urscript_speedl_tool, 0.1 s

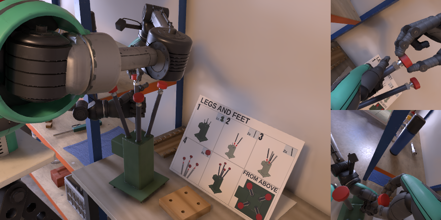R -87 503 1144, 1 98 -21, -50 19 85, 25, tips 16 26 124, 23 66 125, 7 67 125, -10 40 65, -21 39 58. L -42 580 1096, 87 -15 -47, -49 -19 -85, 0, tips 64 -98 78, 23 -44 57, 5 -45 54, -12 -44 54, -28 -42 62. Base. Camera 897, 1 48 88, 100 -1 0

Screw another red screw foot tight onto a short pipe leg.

speedl(in_tool([0.000, 0.000, 0.000, -0.01, -0.03, 1.88]), a=5) # right
rq_move(230) # right
set_thumb([0.003, 0.023, -0.013]) # right
set_index([-0.002, -0.014, -0.004]) # right
set_middle([-0.004, -0.012, -0.003]) # right
set_ring([0.000, 0.000, -0.014]) # right
set_little([0.010, 0.000, -0.015]) # right
speedl(in_tool([0.000, 0.000, 0.000, 0.00, 0.00, 0.00]), a=5) # left
rq_move(255) # left
set_thumb([0.000, 0.000, 0.000]) # left
set_index([0.000, 0.000, 0.000]) # left
set_middle([0.000, 0.000, 0.000]) # left
set_ring([0.000, 0.000, 0.000]) # left
set_little([0.000, 0.000, 0.000]) # left
set_base([0.000, 0.000, 0.00])
